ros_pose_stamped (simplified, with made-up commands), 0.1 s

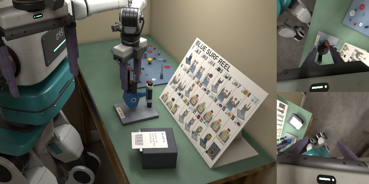R 243 -278 405, 0 0 -100, -63 -78 0, 128. L 337 144 145, 0 0 -100, 48 88 0, 57. Base. Camera 552 -786 757, -16 81 -56, 98 20 1
right_pose: {position: {x: 0.2430, y: -0.2784, z: 0.4049}, orientation: {x: -0.942, y: 0.335, z: 0.000, w: 0.001}}
right_gripper: {position: 0.1280}
left_pose: {position: {x: 0.3369, y: 0.1438, z: 0.1452}, orientation: {x: 0.248, y: 0.969, z: -0.001, w: 0.000}}
left_gripper: {position: 0.0571}
base: {forward: 0.0000, left: 0.0000, turn_left: 0.000}

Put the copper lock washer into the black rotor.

right_pose: {position: {x: 0.2429, y: -0.2782, z: 0.4046}, orientation: {x: -0.942, y: 0.335, z: 0.000, w: 0.001}}
left_pose: {position: {x: 0.3369, y: 0.1438, z: 0.1512}, orientation: {x: 0.248, y: 0.969, z: -0.001, w: 0.000}}
left_gripper: {position: 0.0641}
